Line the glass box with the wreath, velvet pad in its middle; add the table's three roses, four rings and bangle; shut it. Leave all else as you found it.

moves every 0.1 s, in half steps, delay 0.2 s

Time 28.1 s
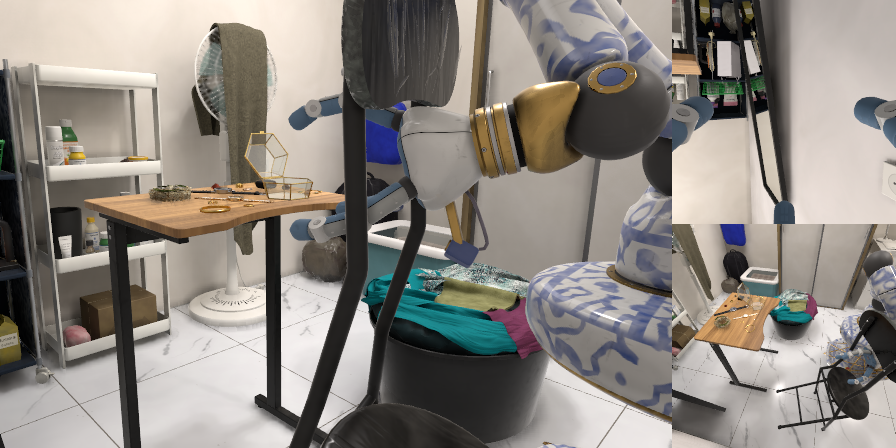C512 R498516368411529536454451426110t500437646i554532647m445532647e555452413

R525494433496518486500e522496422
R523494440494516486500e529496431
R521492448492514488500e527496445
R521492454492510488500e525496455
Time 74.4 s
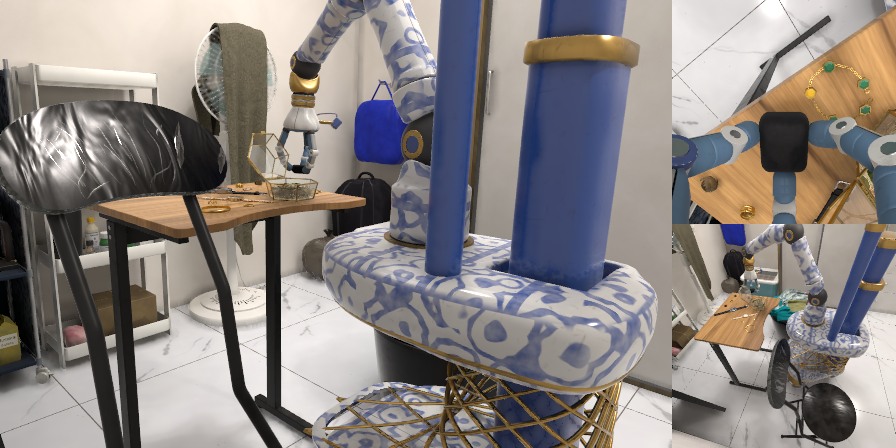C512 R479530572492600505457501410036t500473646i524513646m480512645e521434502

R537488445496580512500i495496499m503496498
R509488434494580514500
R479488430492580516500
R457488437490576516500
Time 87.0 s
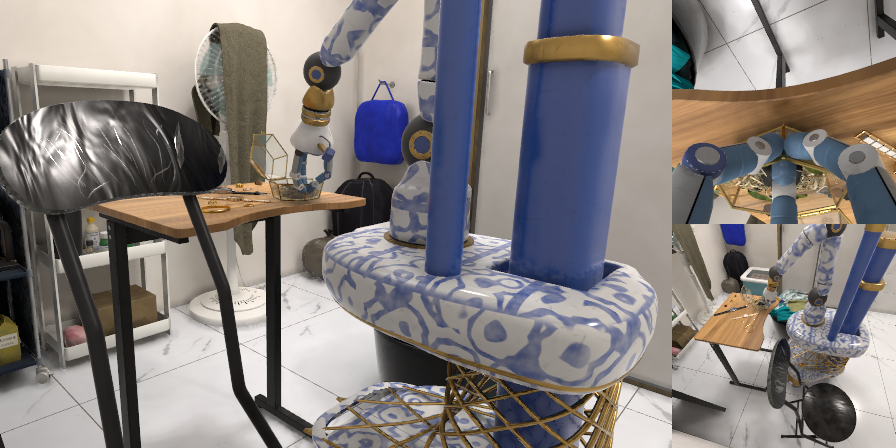C512 R484537525484594531402483503000t500491646i508504645m494504646e546426470

R506498498500496498500t500504498i495498497m505497497
R502500500t500499500i501500500m499500500
Rt500499500i501500500m499500500
Rt500498500i501501500m499500500
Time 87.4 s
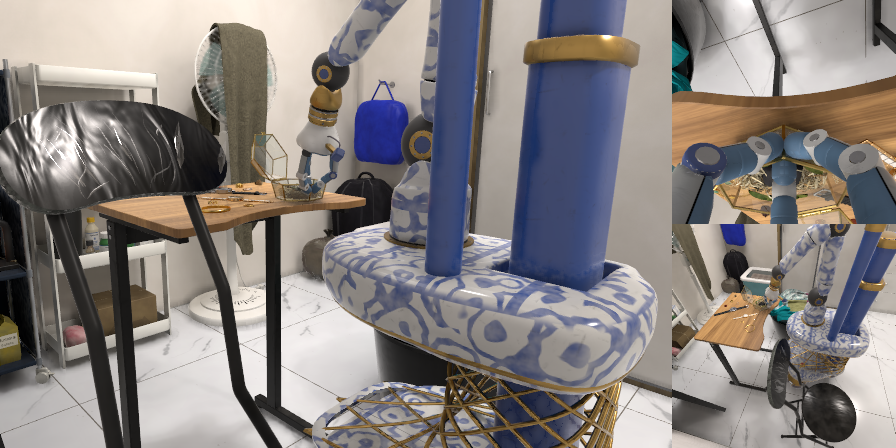C512 R486537524484594530401483499002t500491646i508505646m493504646e547426470

Rt500498499i502501499m499501499
Rt500494500i505503500m494504500
Rt500494500i505503500m492505499
Rt500496501i504503501m494503501
hold
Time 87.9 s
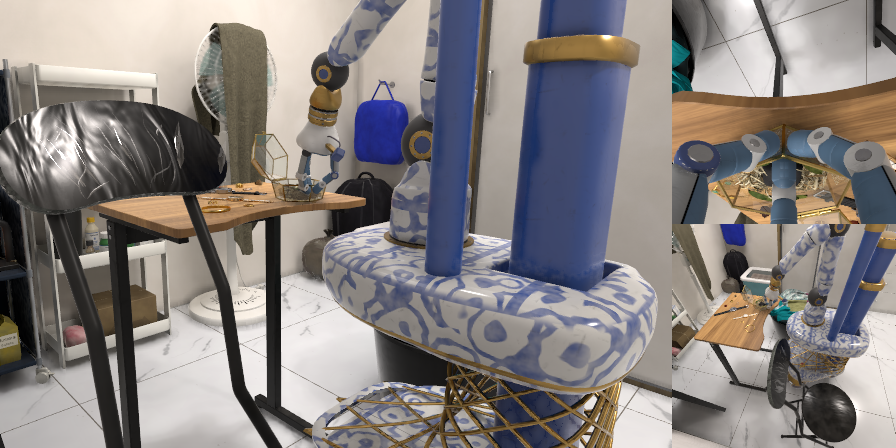C512 R485537524484594530401483499012t500485646i512507646m489507646e547426470

hold
Rt500499500
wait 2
R500486500t500497500i503502500m497502499
R500470500
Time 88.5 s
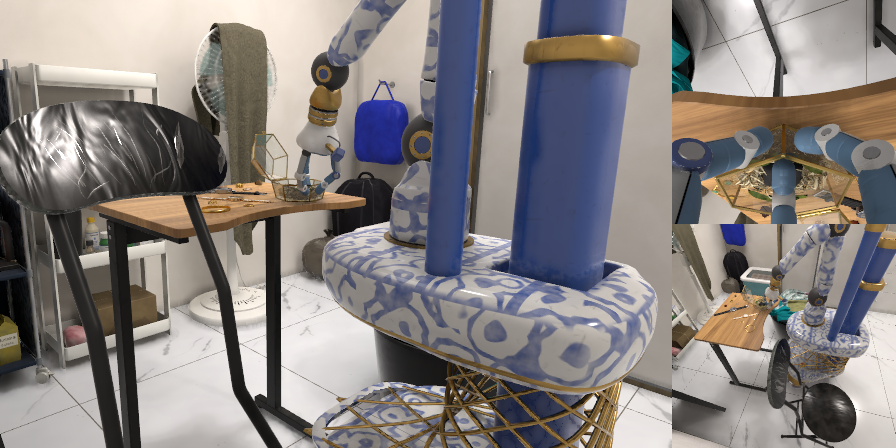C512 R485537524484594530401483499020t500482646i515509646m484509647e547426470

R500462500
R500462500m499501500
R500466500
R500472500e522504498
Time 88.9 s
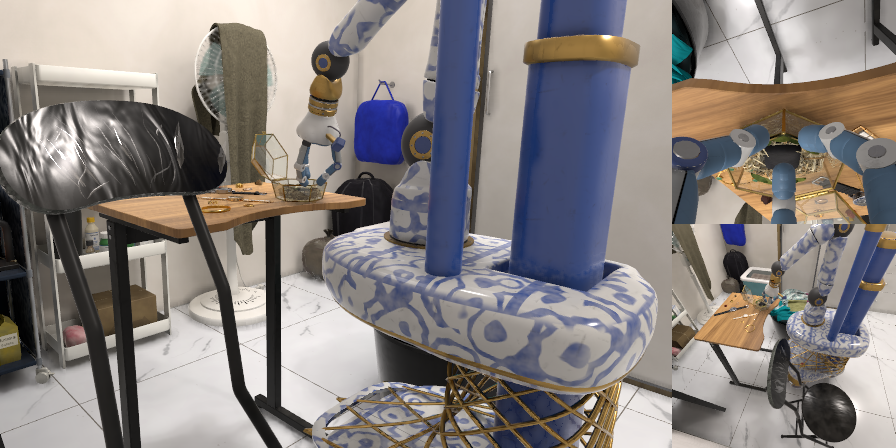C512 R486530524484594530401483499026t500479646i518511646m482511646e552426467

hold
R500496500
hold
hold
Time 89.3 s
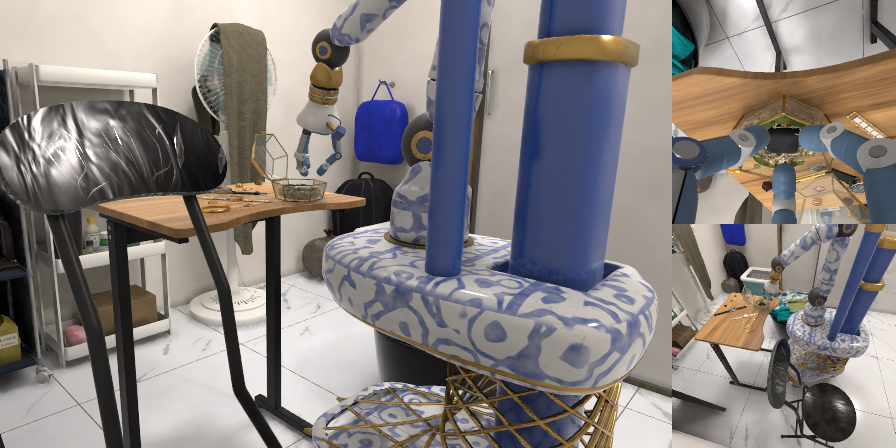C512 R486526524484594530401483499026t500479646i518511646m482511646e555427467

hold
Rt500491503i508504503m492504503
Rt500475505i525514506m475514506
Rt500456503i542524503m461523503
Rt500451497i543525497m458524497
Rt500468496i530517494m469518495
Rt500483496
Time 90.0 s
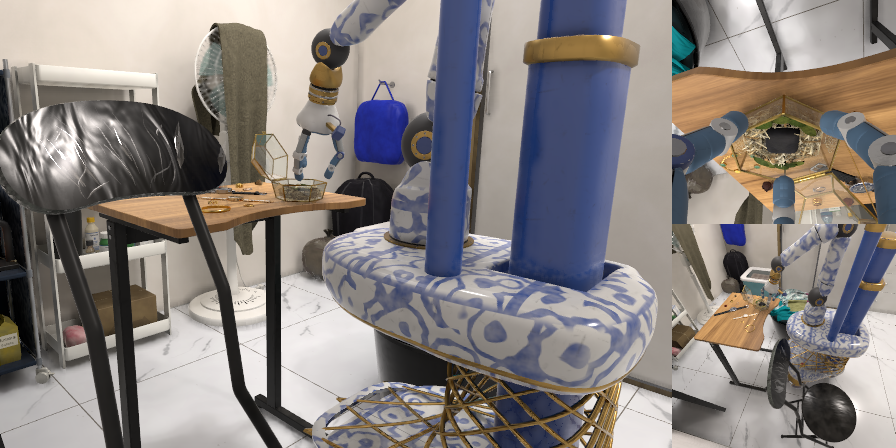C512 R486526524484594530401483499096t500444652i549528652m452528652e555427467

Rt500492498
hold
Rt500498499
R500500504t500505500i498499500m503498500
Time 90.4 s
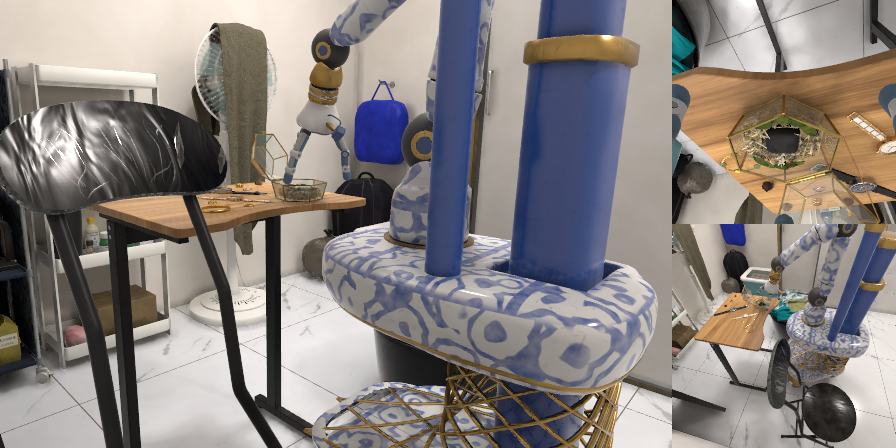C512 R486526524484594530401483499142t500418647i570541647m429541647e555427467

R499500524498500500500t500511500i493496500m508496500
R499500546t500513500i490494500m510494499
R499502568496500498500t500510500i491495500m508495499
R502504582494502498500t500507500i491495499m508495499
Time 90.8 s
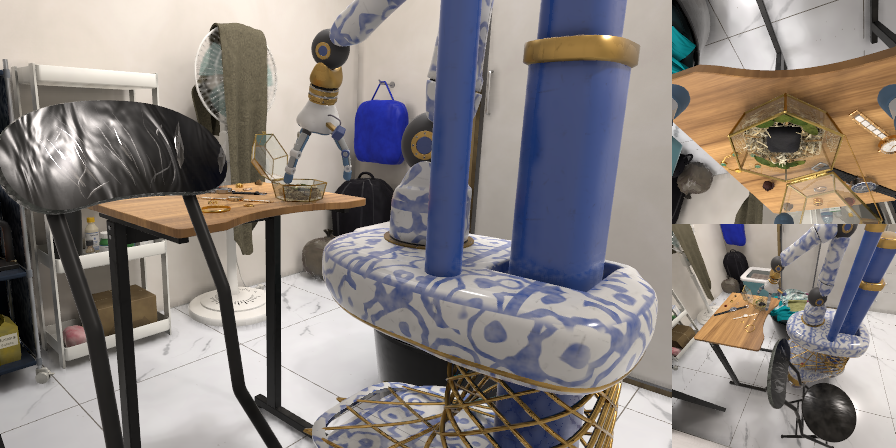C512 R485526527484594529401483499134t500425647i565538647m435538648e552426469

R500504590492502496500t500505500i491495500m510494500
R500502594494502496500t500505500i490494500m510494500
R500504594494502496500t500506500i490494500m510494500
R502504594492502496500t500507500i490494500m510494500
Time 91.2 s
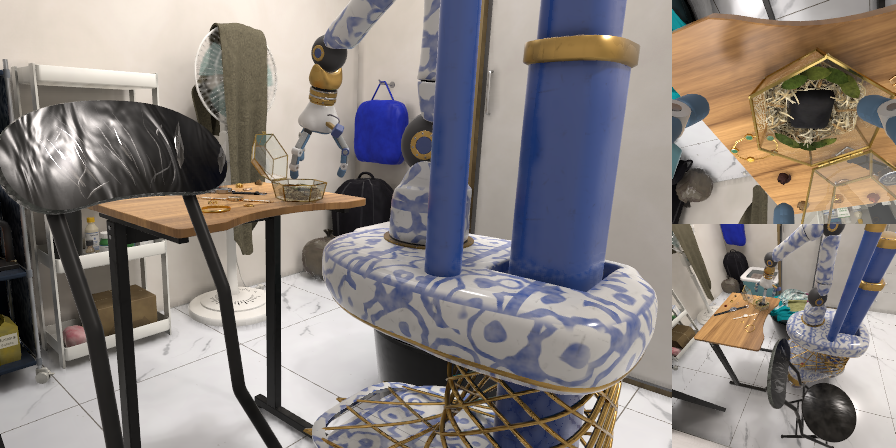C512 R485527545486596524401486500110t500435647i554531647m446531647e539426478

R500504592492502496500t500508500i490494500m510494500
R498504586492500496500t500508500i490494497m510494497
R496504582492500496500t500508500i490494493m510494493
R490504578492502496500t500508500i489494489m511494489
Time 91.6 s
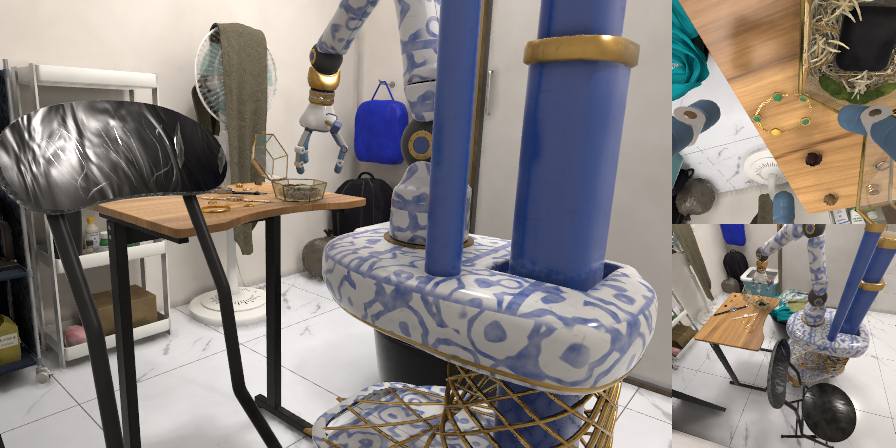C512 R485528564490598518401489502085t500444647i541524647m459524647e524430490

R476504571494502496500t500509499i490494489m511494489
R463504561494502496500t500511493i491495493m510495493
R451504547494502496500t500512490i493496497m507496497
R445504537494502496500t500512488i497499499m503498499
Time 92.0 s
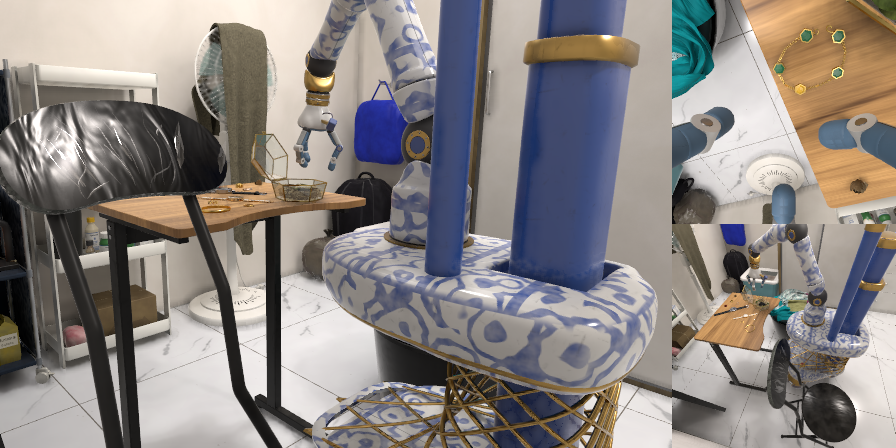C512 R482529579493599512400493504056t500455646i527516635m473516634e513437503

R443504527494502496500t500511492i497498499m502498499
R440504521494500498500t500508496
R442504515496500498500t500505500i499500500m501500500
R448504513496500498500t500498502i494497497m507497497
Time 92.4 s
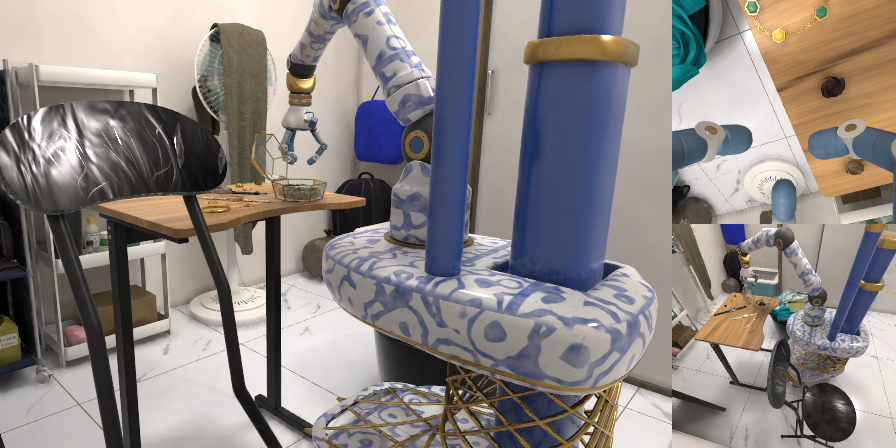C512 R471530586497600507400496506038t500471633i522513633m478513633e504446512

R450504511496500498500t500493501i499500500m501500500
R454504511496502500500t500501499
R460506509498502500500t500505498i502501501
R466508509498500500500
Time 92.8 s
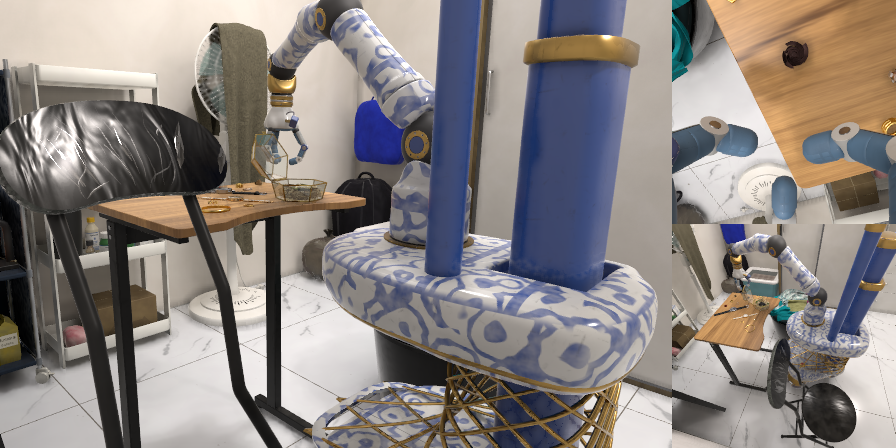C512 R460531589499600503400499506034t500469634i519511632m481511631e498454517

R470508509498500500500
R474508509498500500500t500501500
R478508506
R482508504500500498500
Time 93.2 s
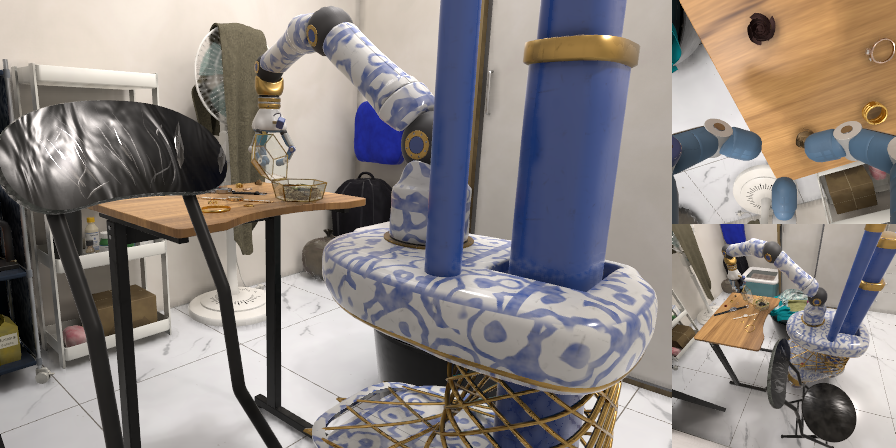C512 R453532590499600502400499506033t500475633i521512632m479512632e495460521

R488508502
R492512502498500500500
R494510502
R494510502
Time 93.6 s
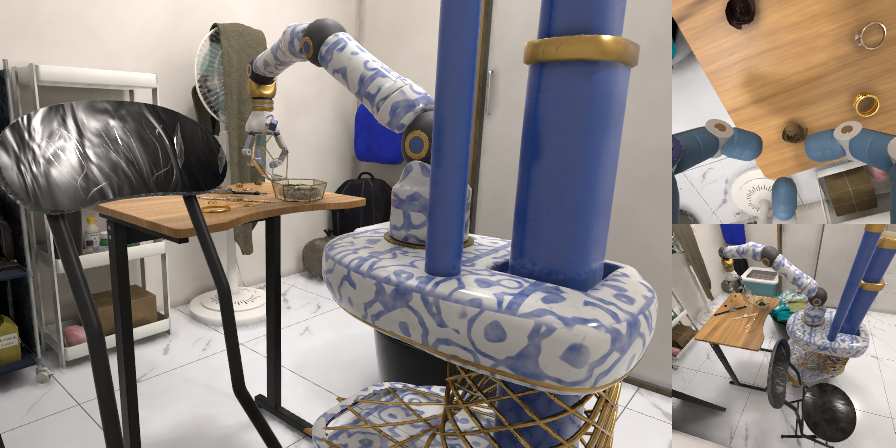C512 R449534591500600501400500506033t500475633i521512632m479512632e493464522

R494508502
R496508502
R498506500
R498504500
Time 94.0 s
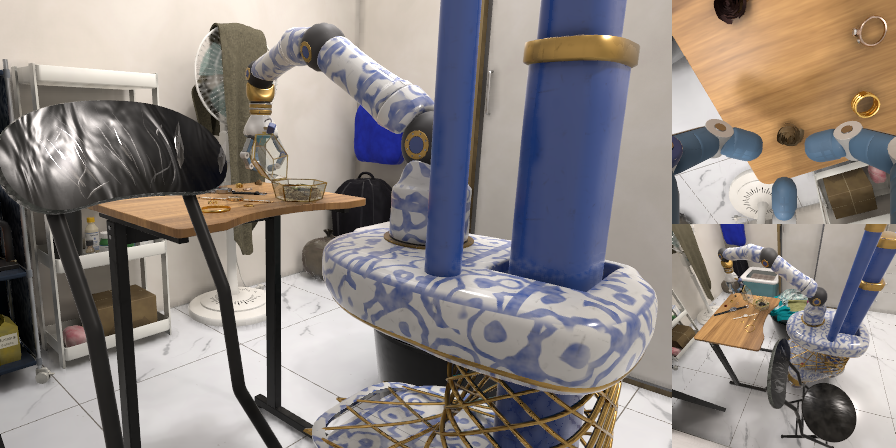C512 R448536591500600500400500506033t500475633i521512632m479512632e492466523

R498504500
R498504500
R498502500
hold
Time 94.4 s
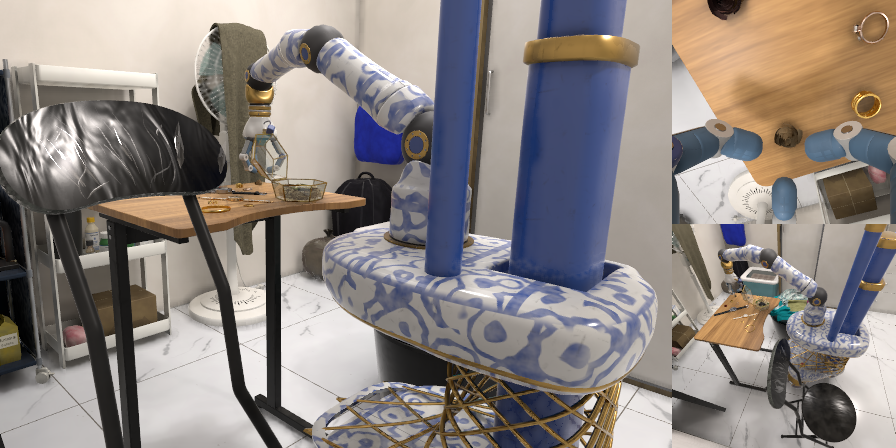C512 R448538592500600500400500506033t500475633i521512632m479512632e492466524

hold
hold
R498514500
R496528502
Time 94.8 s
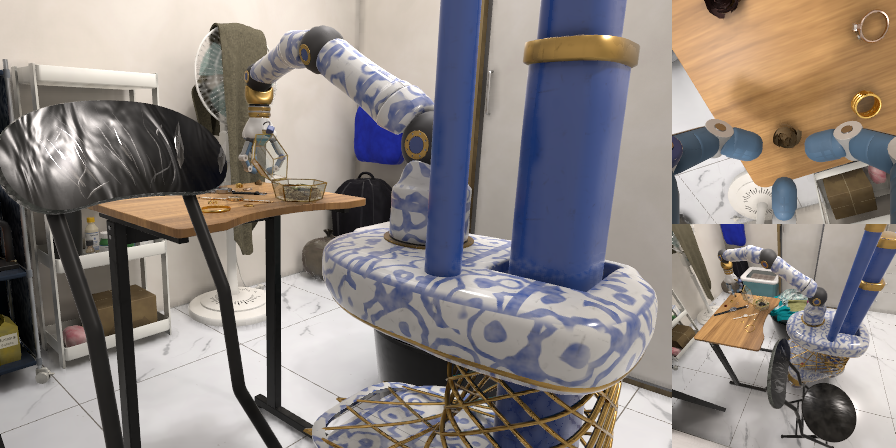C512 R447538592500600500400500506033t500475633i521512632m479512632e492466524

R496536502
R498532502
R498526500
R498520500
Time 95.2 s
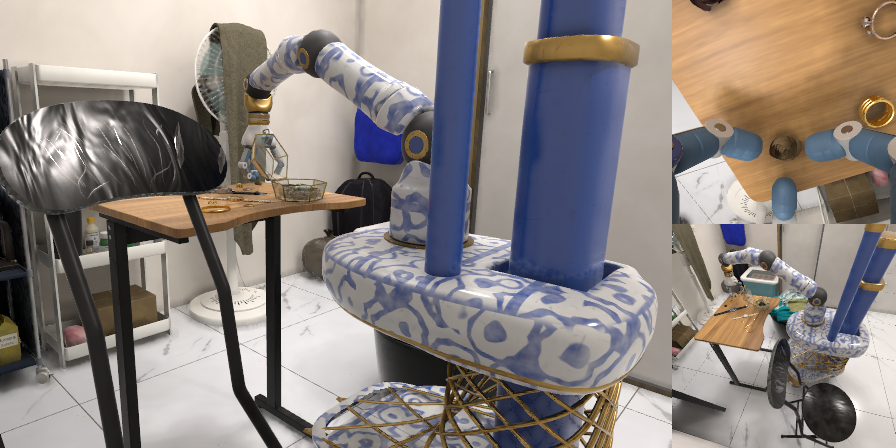C512 R447544592500600500400500506033t500475633i521512632m479512632e491469525

R500512500
hold
Ri501500501m499500501
Rt500504501i497498501m503498501
hold
Rt500504501i496498501m504498501
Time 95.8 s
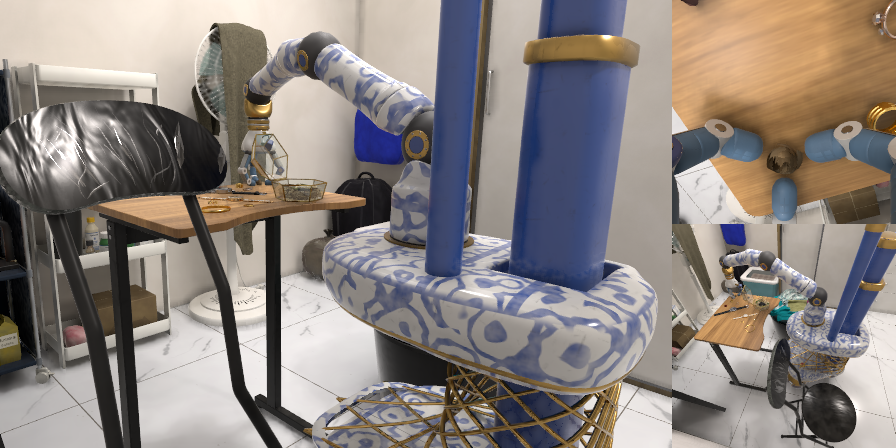C512 R446546592500600501400500506032t500476632i521512632m479512632e490469525

Rt500503500i496498500m504498500
Rt500503500i496498500m504497500
Rt500503500i496498500m504497500
Rt500498501i501500501m503498501
